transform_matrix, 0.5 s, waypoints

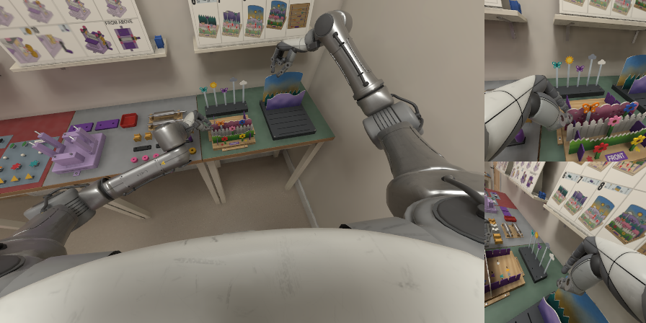R 767 -220 227, 0 30 -96, 75 64 20, 3, tips 16 37 135, 17 65 135, 7 47 80, -11 43 71. L 628 80 81, 23 -58 -78, -97 -21 -13, 0, tips 17 -43 134, 18 -59 136, 7 -48 68, -11 -47 60. Base. Camera 123 -8 620, 50 -5 -86, -11 -99 0
right matrix: -0.666 0.746 0.002 0.767 0.713 0.636 0.296 -0.220 0.219 0.198 -0.955 0.227; gripper: 0.003; thumb: 0.016 0.037 0.135; index: 0.017 0.065 0.135; middle: 0.007 0.047 0.080; ring: -0.011 0.043 0.071
left matrix: 0.089 -0.969 0.231 0.628 -0.784 -0.211 -0.584 0.080 0.615 -0.129 -0.778 0.081; gripper: 0.000; thumb: 0.017 -0.043 0.134; index: 0.018 -0.059 0.136; middle: 0.007 -0.048 0.068; ring: -0.011 -0.047 0.060
base: 0.000 0.000 0.000

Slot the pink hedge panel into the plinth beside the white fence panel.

right matrix: -0.666 0.746 0.002 0.768 0.713 0.635 0.297 -0.220 0.220 0.199 -0.955 0.227; ring: -0.011 0.044 0.071
left gripper: 0.005; thumb: 0.016 -0.036 0.134; index: 0.017 -0.066 0.135; middle: 0.007 -0.047 0.074; ring: -0.011 -0.045 0.066
